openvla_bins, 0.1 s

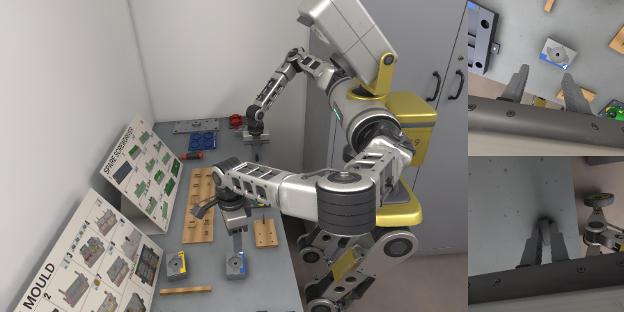R 102 1 1408, 7 85 52, 100 -7 -3, 13. L 2 215 811, 7 85 52, -25 -49 84, 50. Base. Camera 758, -7 -85 -52

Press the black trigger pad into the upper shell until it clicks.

128 128 128 128 128 128 20 128 128 128 128 128 128 116 128 128 128
